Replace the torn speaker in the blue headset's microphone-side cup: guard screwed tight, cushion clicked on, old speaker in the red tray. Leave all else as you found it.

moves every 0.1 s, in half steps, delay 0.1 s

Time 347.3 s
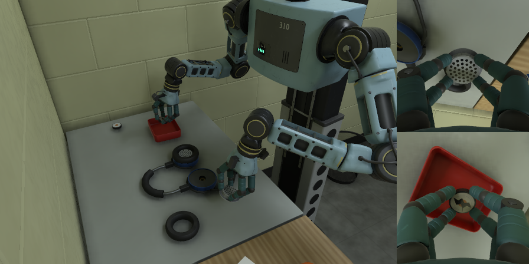C535 R462661511470595494425480564018t519483630i519517630m481518631r481482630e540624558 L522656402471595491555509417028t519522630i519478631m481478631r481523631e609614381

R499498498 Li504525490m504525490r504474489
Li504525490m504525490r504474489
R502498499 Li504525490m504525490r504474489
Li504525490m504525490r504474489
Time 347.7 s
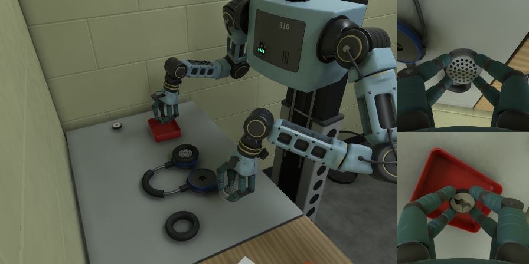C535 R462661511470595494425480564018t519483630i519517630m481518631r481482630e539624557 L522656402471595491555509417028t519522630i519478631m481478631r481523631e609614381

Li504525490m504525490r504474489
Li504525490m504525490r504474489
R502502499 Li504525490m505525490r504474489
R504512499e501498504 Li505525490m505525490r504474489
R503524497e504498505 Li505525490m505525490r504474489
R504540499 Li505525490m505525490r505474489
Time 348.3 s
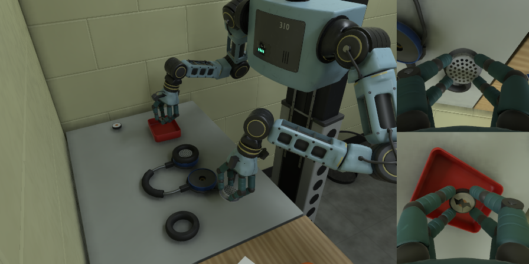C535 R462662511470595494425480564018t519483630i519517630m481518631r481482630e540624558 L522656402471595491555509417028t519522630i519478631m481478631r481523631e609614381

R502546499 Li505525490m505525490r505474489
R502540499 Li505525490m505525490r505474489
R502526501 Li505525490m505525490r505474489
R502512501 Li505525490m505525490r505474489
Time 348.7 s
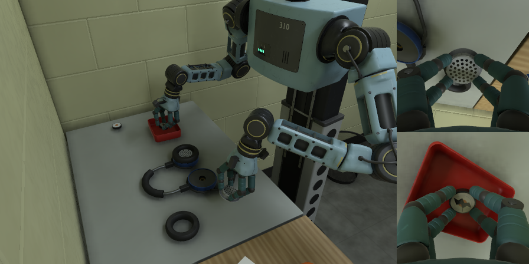C535 R462669510470595494425481564018t519483630i519517630m481518631r481482630e541624557 L522656402471595491555509417028t519522630i519478631m481478631r481523631e609614381

Li505525490m505525490r505474489
Li505525490m505525490r505474489
Li505525490m505525490r505474489
Li505525490m505525490r505474489
Rt499502500i501495499m501493498r501507498 Li505525490m505525490r505474489
Rt500501500i500498500m500497499r500503499 Li505525490m505525490r505474489
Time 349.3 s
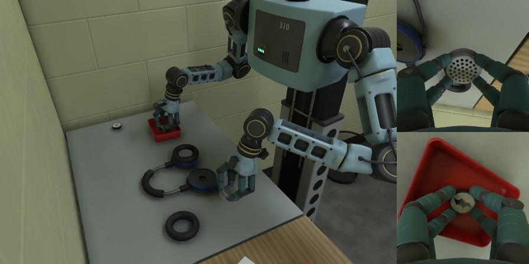C535 R462670510470595494425480564018t519483630i519517630m481518631r481482630e541624557 L522656402471595491555509417028t519522630i519478631m481478631r481523631e609614381

R502496501t500499500i500501500m500501500r500499500 Li505525490m505525490r505474489
R502484501t500498500i500503500m500503500r500497500 Li505525490m505525490r505474489
R500470500t500496500i500505500m500504500r500496500 Li505525490m505525490r505474489
R492446502501500502500t500489500i500512500m500511500r500489500 Li505525490m505525490r505474489
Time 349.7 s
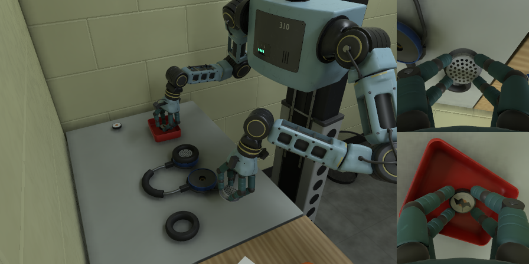C535 R462669511470595494425481564022t519481630i519519631m481520631r481479630e541624558 L522656402471595491555509417028t519522630i519478631m481478631r481523631e609614381

R482424503i500510500r500491500 Li505525490m505525490r505474489
R450430508501500504500 Li505525489m505525490r505474488
R412456514m500503500r500498500 Li505525489m505525490r505474488
R381482521502502499500 Li505525490m505525490r505474489
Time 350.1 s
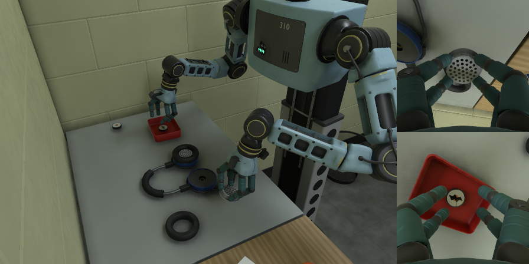C535 R455657512469595494426479563043t519470630i519529631m481530631r481470630e533624557 L522656402471595491555509417028t519522630i519478630m481478631r481523631e609614381

R367494523501502496500 Li505525490m505525490r505474489
R363496524502500491500 Li505525490m505525490r505474489
R363496522502500485500 Li505525490m505525490r505474489
R361496523504500480500 Li505525490m505525490r505474489
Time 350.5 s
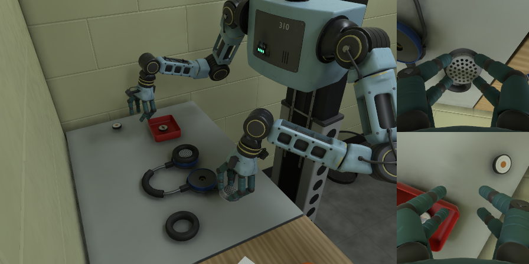C535 R435657515473596495425482564043t519470630i519530631m481530631r481470630e519624553 L522656402471595491555509417028t519522630i519478631m481478631r481523631e609614381

R361498523505500474500 Li505525490m505525490r505474489
R383516520505500469500 Li505525490m505525490r505474489
R417538514505500467500 Li505525490m505525490r505474489
R457548509505500474500 Li505525490m505525490r505474489
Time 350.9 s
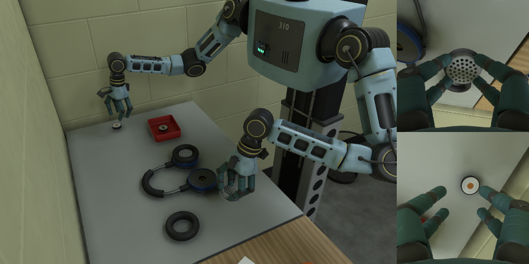C535 R411660519492600498423495563043t519470630i519530631m481530631r481470630e490611540 L522656402471595491555509417028t519522630i519478631m481478631r481523631e609614381

R484544503505500482500 Li505525490m505525490r505474489
R499530502 Li505525490m505525490r505474489
R502516501 Li505525490m505525490r505474489
Li505525490m505525490r505474489
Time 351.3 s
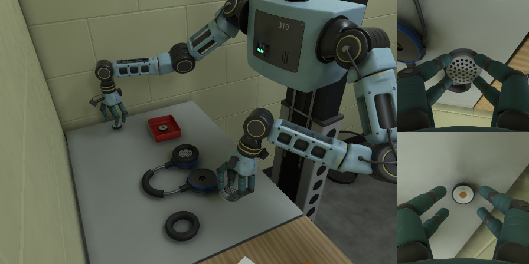C535 R409666519500600500422500563043t519470630i519530631m481530631r481470630e484606535 L522656402471595491555509417028t519522630i519478631m481478631r481523631e609614381

Li505525490m505525490r505474489
Li505525490m505525490r505474489
Li505525490m505525490r505474489
R502502499t500504500i500496500m500495500r500504500 Li505525490m505525490r505474489
R502512499 Li505525490m505525490r505474489
R502522499i500496500m500495500 Li505525490m505525490r505474489
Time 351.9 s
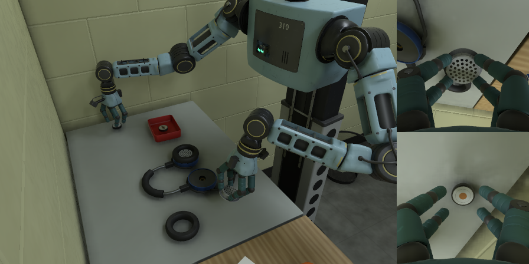C535 R409666519500600500422500563042t519471630i519529631m481529631r481471630e485606535 L522656402471595491555509417028t519522630i519478631m481478631r481523631e609614381

R502528501t500504500i500496500m500495500r500504500 Li505525490m505525490r505474489
R502526501i500496500m500495500 Li505525490m505525490r505474489
R502516501t500504500i500496500m500495500r500504500 Li505525490m505525490r505474489
Rt500504500i500496500m500495500r500504500 Li505525490m505525490r505474489
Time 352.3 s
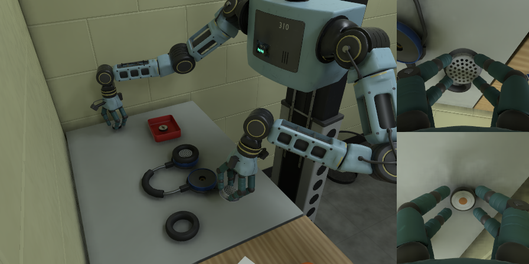C535 R409671519500600500422500563031t519476630i519524631m481522631r481476630e484606533 L522656402471595491555509417028t519522630i519478631m481478631r481523631e609614381

R502500499i500496500m500495500 Li505525490m505525490r505474489
Rt500504500i500496500m500495500r500503500 Li505525490m505525490r505474489
Ri500496500m500495500r500504500 Li505525490m506525490r505474489
Rt500498501i500496501m500501500r500504501 Li506525490m506525490r505474489
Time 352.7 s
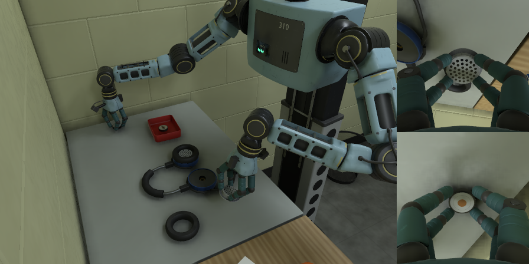C535 R409672519500600500422500563023t519480631i519519631m481518631r481479631e484606533 L522656402471595491555509417028t519522630i519478631m481478631r481523631e609614381

Ri500496500r500499500 Li506525490m506525490r505474489
Rt500503499i500497499m500495498r500503499 Li506525490m506525490r505474489
Rt500507498i500493497m500489497r500508497 Li506525490m506525490r506474489
Rt500505499i500496498m500492498r500506499 Li506525490m506525490r506474489
